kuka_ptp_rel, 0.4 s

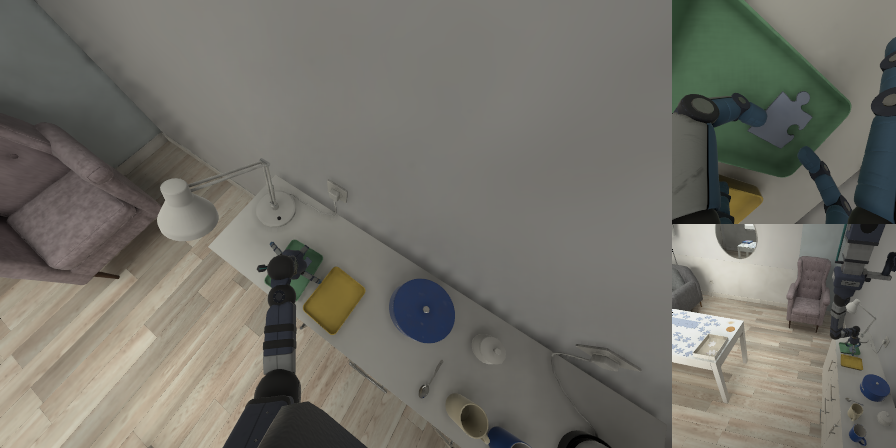R joints -39 5 84 -1 -74 44, 304 250 94, 20 17 -97, 98 -8 19, 49, tips 0 -33 134, 111 0 132, 0 32 133, -111 0 132. Torso joints 533. Base. Camera 246 31 926, 30 20 -93, 56 -83 0

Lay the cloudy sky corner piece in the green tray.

PTP_REL {A1 -4.15, A2 -11.55, A3 17.58, A4 1.46, A5 7.18, A6 -17.60}
GRIP(57.8)
SET_thumb({thumb_x 0.0, thumb_y -1.5, thumb_z 2.0})
SET_index({index_x 1.2, index_y 0.0, index_z -0.8})
SET_middle({middle_x 0.0, middle_y 1.5, middle_z 2.0})
SET_ring({ring_x -1.4, ring_y 0.0, ring_z -1.0})
